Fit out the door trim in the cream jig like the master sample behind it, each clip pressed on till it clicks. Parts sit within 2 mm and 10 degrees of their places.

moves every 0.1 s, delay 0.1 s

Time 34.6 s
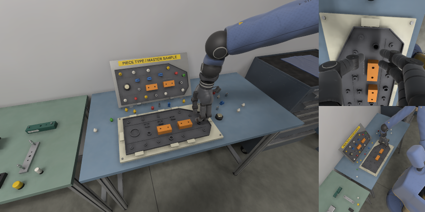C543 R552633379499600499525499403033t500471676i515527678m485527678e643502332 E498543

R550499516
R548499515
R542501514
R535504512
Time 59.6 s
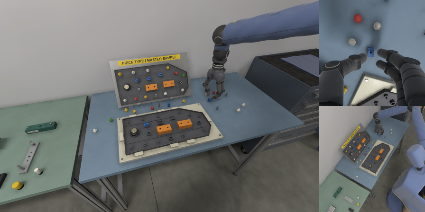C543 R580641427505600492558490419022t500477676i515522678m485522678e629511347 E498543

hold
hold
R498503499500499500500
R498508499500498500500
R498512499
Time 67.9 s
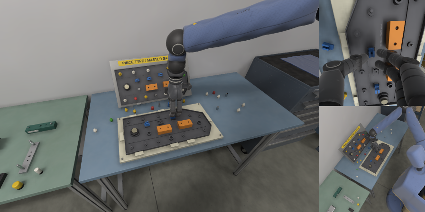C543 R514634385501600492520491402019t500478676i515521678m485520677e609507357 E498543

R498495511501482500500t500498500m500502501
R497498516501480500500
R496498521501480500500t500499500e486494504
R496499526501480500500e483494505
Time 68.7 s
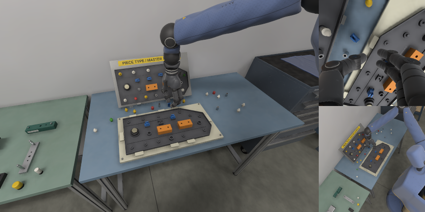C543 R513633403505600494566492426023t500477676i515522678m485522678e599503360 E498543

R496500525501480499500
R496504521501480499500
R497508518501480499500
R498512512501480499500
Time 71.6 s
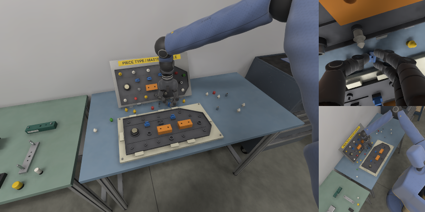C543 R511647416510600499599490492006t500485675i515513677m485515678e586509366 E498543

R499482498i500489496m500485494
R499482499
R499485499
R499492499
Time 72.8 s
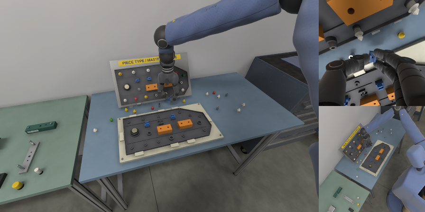C543 R510635413509600498596491474006t500485675i515512677m485515678e589503363 E498543

R489493470499520500500e506502499
R487498463499520500500e505504500
R485499458499519500500e505506501
R484499455499519500500e505508502
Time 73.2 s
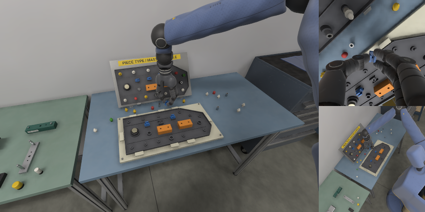C543 R505633399508600495585491448006t500485675i515512677m485515678e592504363 E498543

R485499456498520500500e504508502
R487500461498520499500
R488500466498519499500
R490500472498519499500
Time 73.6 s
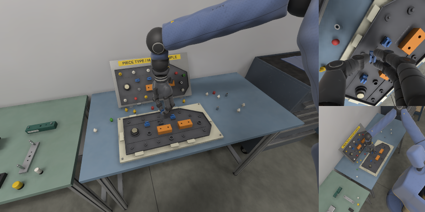C543 R500633383507599492567490426006t500485675i515512677m485515678e592506364 E498543

R492500478498519499500e500499500
R495504486498520499500e496492498
R496508491499519499500e499498500
R497510495499515499500
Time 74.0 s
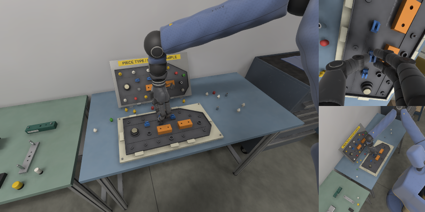C543 R498635376505599489543488411006t500485675i515512677m485515678e591505364 E498543

R499508498499510499500
R500504499499505500500
R499502499
hold
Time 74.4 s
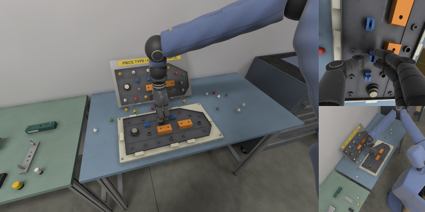C543 R498638376505599487535486407006t500485675i515512677m485515678e592508364 E498543

hold
hold
R499500499500499499500
R499501499500498498500
R499501499
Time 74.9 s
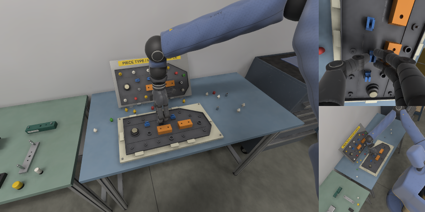C543 R498638376506599487536486408006t500485675i515512677m485515678e590508365 E498543

R499501499
R500502499
R499502499
R499503499t500516493m500484493
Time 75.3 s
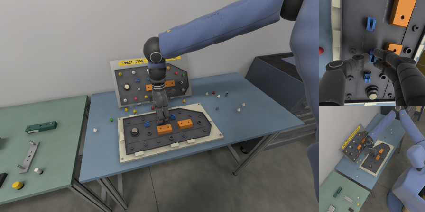C543 R498640376507599487536486408006t500485675i515512677m485515678e590508365 E498543

R499503499
hold
hold
hold
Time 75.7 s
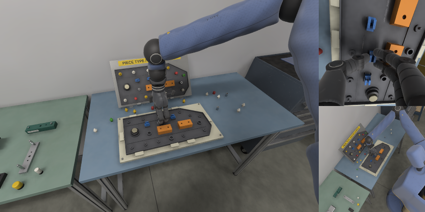C543 R498641376507599487536486408006t500485675i515512677m485515678e590509365 E498543

R499502499
R499505499
R499506499
R499508499
R499509499
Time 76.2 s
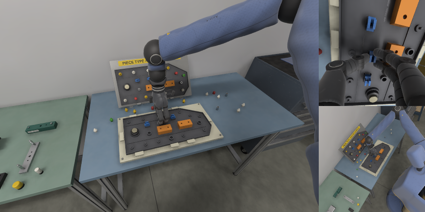C543 R498642376507599487536486408006t500485675i515512677m485514678e589510366 E498543

R499510499i500488495m500486494
hold
hold
R499510499501500500500
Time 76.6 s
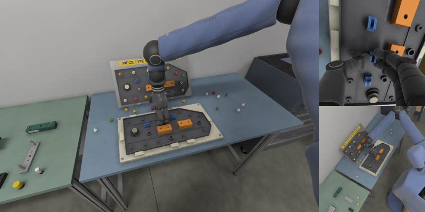C543 R498642377507599487536486408006t500485675i515513676m485515677e589510367 E498543

hold
hold
R500505498t500512495i500490497m500489496
R500501498t500504498i500497499m500496499
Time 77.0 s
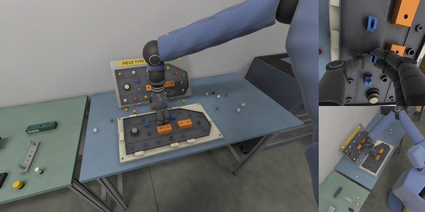C543 R497642377507599488536486408006t500486675i515513676m485515677e588510367 E498543

R500500498t500499500i500501500m500501500
R499499498t500498500i500502500m500502500
R499496498
R499492498
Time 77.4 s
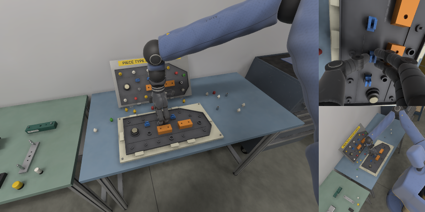C543 R498642376507599488536486408010t500483675i515515676m485518677e589510366 E498543

R499487499
R499484499i500501500
R502483500t500499500i500501500e504489495
R506482501500501500500t500498501i500502501m500501501e509488493
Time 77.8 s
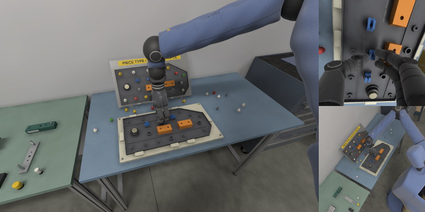C543 R498637376507599488536486408011t500483675i515516676m485518677e590506364 E498543

R514487504t500497501i500503501
R524495507500501500500t500497501m500502500
R536499512501502500500m500501500
R544499515i500502501
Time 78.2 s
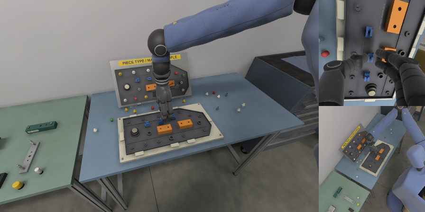C543 R506633379506599488535487407016t500480676i515518677m485519678e600504360 E498543

R549499516501502501500e541501483
R550499517
R551498517501501500500t500499500
R551499517501501500500
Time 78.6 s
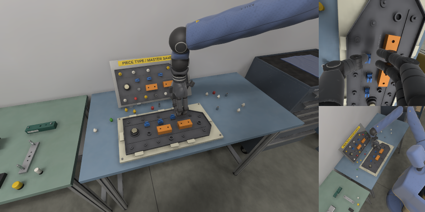C543 R526633386505599489533488406018t500479676i515520678m485520678e616505353 E498543

R550499517501502500500e534503481
R550499517e530502482
R550498517501501499500e529503482
R550499516501501500500e528505482
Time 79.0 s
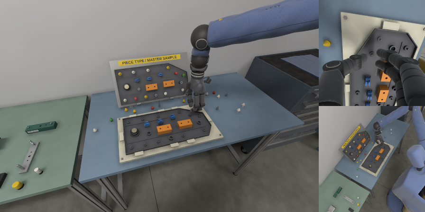C543 R545633393504599490531489406018t500479676i515520678m485520678e627505346 E498543

R550499517501502500500e527505482
R551498517e525504482
R549498516502502499500
R546499515
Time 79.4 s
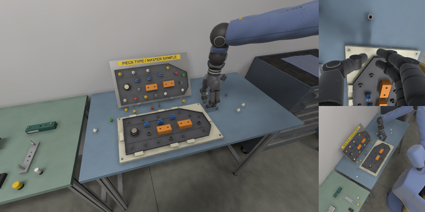C543 R569633401503599490529490405018t500479676i515520678m485520678e641507336 E498543

R540503513501501500500
R534507512501501500500
R523513508501502500500e508510497
R513517504e505510500
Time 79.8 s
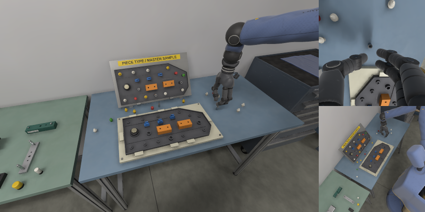C543 R585635407502600491527491404018t500479676i515520678m485520678e647511332 E498543

R506515501501501499500e502509502
R502509499501501499500
R499503499
hold
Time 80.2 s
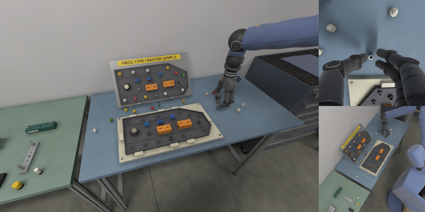C543 R588641407502600492525492404018t500479676i515520678m485520678e647513333 E498543

hold
R498502499
R498507499
R499511500
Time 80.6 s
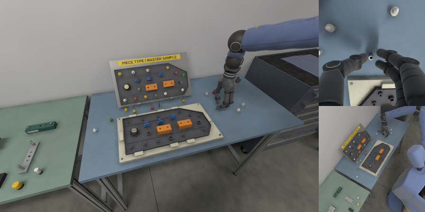C543 R588642408502600492525492404018t500479676i515520678m485520678e647513333 E498543

R499511500t500503500i500496500m500496500
R499508499t500504500i500495500m500495500
R499504498i500495500
R499501498t500504500i500495500m500495500
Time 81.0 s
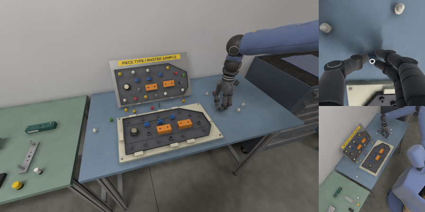C543 R587647408502600492525492404011t500482676i515516678m485516678e647516334 E498543

Rt500504500i500495500m500495500
Rt500504500i500495500m500495500
Rt500499500i500495500m500501500
Rt500501500i500499500m500498499
